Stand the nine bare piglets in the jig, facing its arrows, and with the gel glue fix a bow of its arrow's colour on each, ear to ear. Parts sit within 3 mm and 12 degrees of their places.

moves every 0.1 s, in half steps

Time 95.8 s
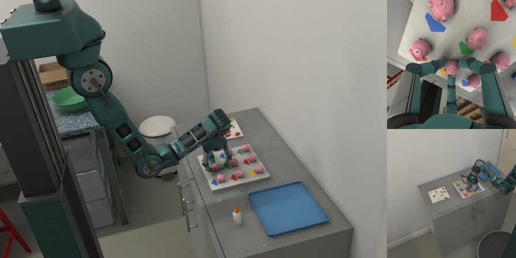C532 R496726543500600500534500406034t500475652i523513652m479512653e443682499

Ri503501500
hold
hold
hold
R500488500
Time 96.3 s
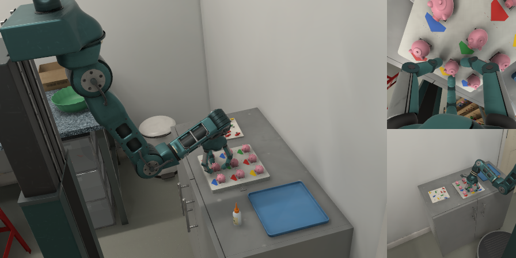C532 R496726543500600500534500406043t500470652i526515652m474515653e443682499

R500472500t500497500i503502500m497501500
R500450500500508500500t500492500i507504500m493504500
R499432496500520500500
R500414479500530500500
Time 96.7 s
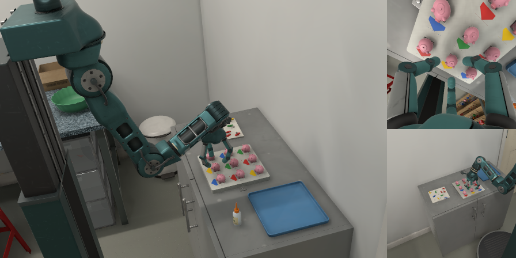C532 R496716543500600500528500404056t500464652i531518652m469518653e444681500

R503406457500534500500
R505424426503538499500
R507450401503542499500
R507478387503544499500
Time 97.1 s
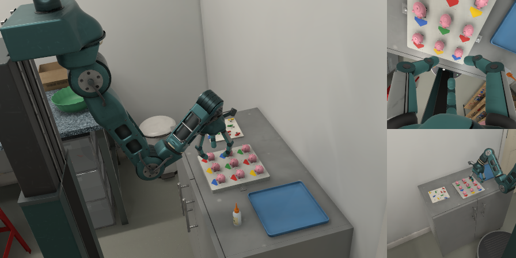C532 R497700529501600502500502400059t500462652i533519652m467519653e444682496

R509494381503544499500
R507502380501542498500
R509502381499542497500
R509502381499542497500
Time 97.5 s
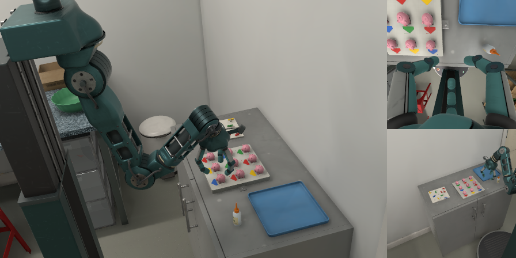C532 R499699504504600503469504405059t500462652i533519652m467519653e439683488

R510502379499540497500
R510502379498540499500
R510502379497538501500
R509502381497536501500
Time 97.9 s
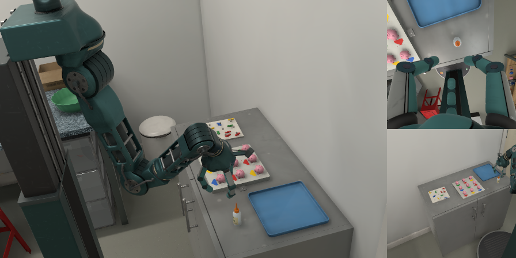C532 R500699478505600502443504418059t500462652i533519652m467519653e439683481

R510502379497536503500
R512502380498534506500
R512502380498532508500
R510502379498534506500
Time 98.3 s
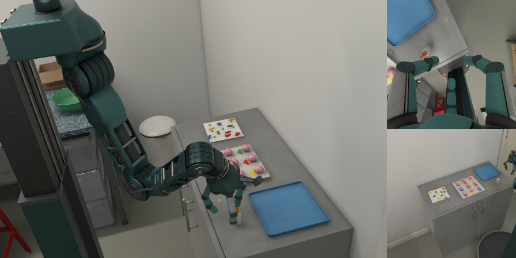C532 R502700453501600501424502435059t500462652i533519652m467519653e444680472

R508502383499536504500
R507506395499534502500
R506510409498530499500
R505516439498520499500
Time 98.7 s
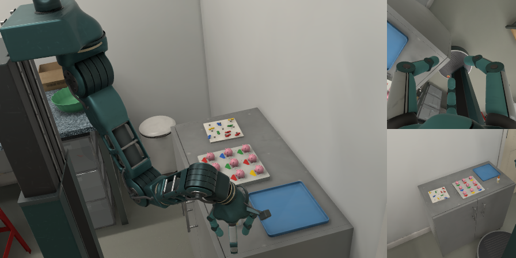C532 R504701430500600501411500455059t500462652i533519652m467519653e447677462

R504516468498512499500
R501512490498506499500
hold
hold
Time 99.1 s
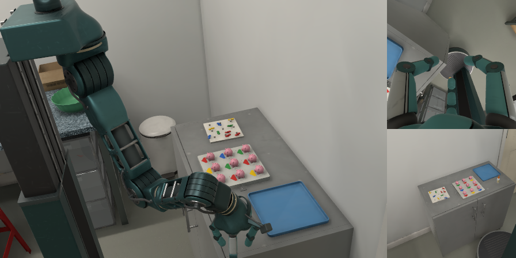C532 R504703426500600501408500461059t500462652i533519652m467519653e447676461

hold
hold
B499500503
B498500510
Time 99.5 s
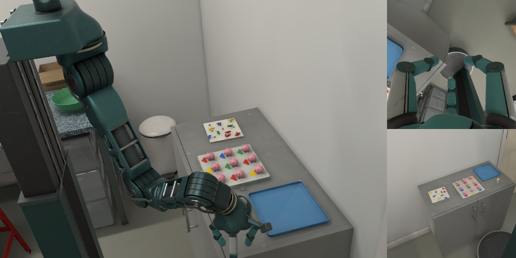C532 R504703427500600500408500460059t500462652i533519652m467519653e447676461

B496500518
B495500525
B493500531
B492500537
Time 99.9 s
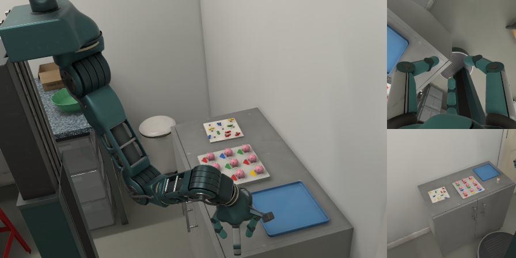C532 R506703434500600500412500453059t500462652i533519652m467519653e447676464

B490500543
B489499550
B488499556
R501498503 B487499560
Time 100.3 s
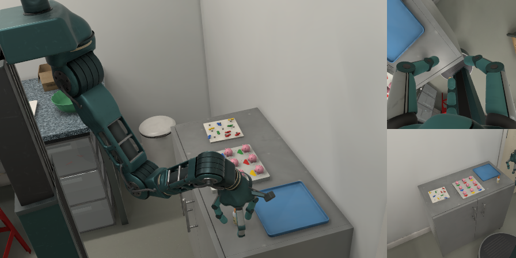C532 R508703450500600500420500440059t500462652i533519652m467519653e445676470

B486499564
R500500500 B484499569
B483499574
B483499577
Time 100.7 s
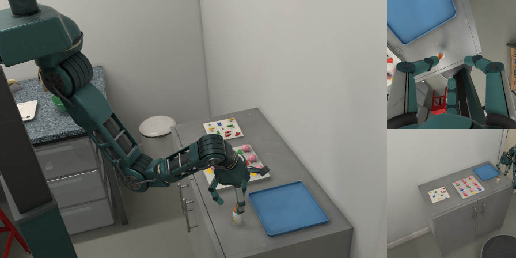C532 R507703472500600500434500425059t500462652i533519652m467519653e441676477

B483499580
B482498582
R501500501 B481498585
B481498585
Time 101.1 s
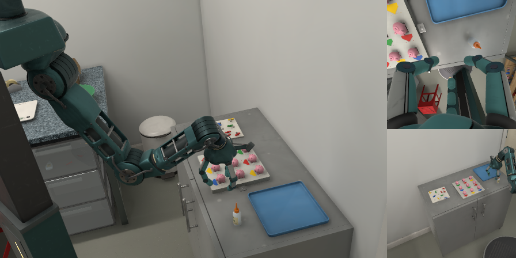C532 R499703497500600500455500411059t500462652i533519652m467519653e434676486

B481498585
B481498586
B481498585
B481498584
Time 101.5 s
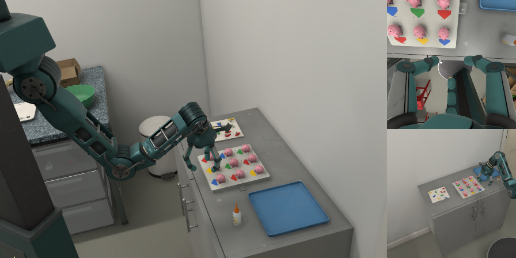C532 R485703519500600500479500402059t500462652i533519652m467519653e425676492

B482498582
B482498581
B483498578
B483498574
